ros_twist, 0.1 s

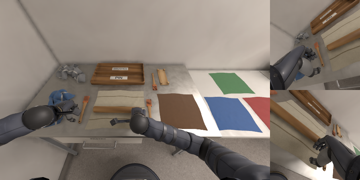R 400 0 901, 0 0 -100, 100 0 0, 36, tips 15 21 124, 21 72 125, 4 72 126, -12 73 121, -28 75 109. L 391 315 979, 2 4 -100, -99 -17 -2, 36, tips 15 -21 124, 21 -72 125, 4 -72 125, -12 -73 122, -27 -75 109. Base. Head 0 49. Camera 128 1 1477, 66 0 -75, 0 -100 0

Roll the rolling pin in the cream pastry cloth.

right_twist: {linear: {x: 0.000, y: 0.000, z: 0.000}, angular: {x: 0.00, y: 0.00, z: 0.00}}
right_gripper: {position: 0.037}
right_thumb: {thumb_x: 0.000, thumb_y: 0.000, thumb_z: 0.000}
right_index: {index_x: 0.000, index_y: 0.000, index_z: 0.000}
right_middle: {middle_x: 0.000, middle_y: 0.000, middle_z: 0.000}
right_ring: {ring_x: 0.000, ring_y: 0.000, ring_z: 0.000}
right_little: {little_x: 0.000, little_y: 0.000, little_z: 0.000}
left_twist: {linear: {x: 0.013, y: -0.131, z: -0.009}, angular: {x: -0.06, y: 0.03, z: -0.34}}
left_gripper: {position: 0.036}
left_thumb: {thumb_x: 0.000, thumb_y: 0.000, thumb_z: 0.000}
left_index: {index_x: 0.000, index_y: 0.000, index_z: 0.000}
left_middle: {middle_x: 0.000, middle_y: 0.000, middle_z: 0.000}
left_ring: {ring_x: 0.000, ring_y: 0.000, ring_z: 0.000}
left_little: {little_x: 0.000, little_y: 0.000, little_z: 0.000}
cmd_vel: {linear: {x: 0.000, y: 0.000}, angular: {z: 0.00}}
head: {pan: 0.00, tilt: 0.00}
